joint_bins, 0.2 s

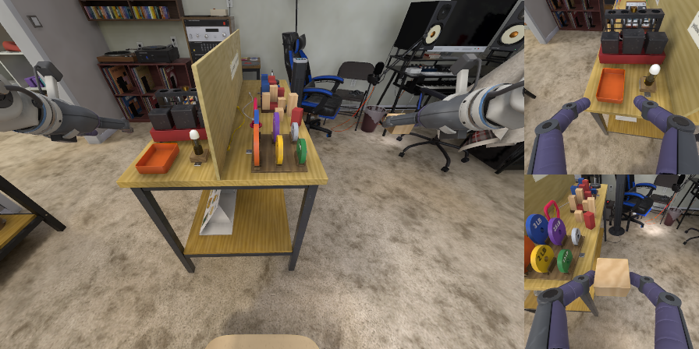R joints 149 54 -119 126 -63 -18 -113, 512 -318 233, 84 3 -55, 4 -100 0, 37, tips 0 -27 146, 0 27 146. L joints 150 49 -120 126 -74 -17 -99, 502 351 221, 79 14 -59, 18 -98 0, 60, tips 0 39 146, 0 -37 147. Torso joints 366. Base. Head 0 41. Camera 121 -2 422, 75 0 -66, 0 -100 0

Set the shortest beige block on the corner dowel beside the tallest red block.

128 128 128 128 128 128 128 45 128 128 128 128 128 128 128 128 128 128 128 128 128 121 128 128 128 128 128 128 128 133 103 136 128 128
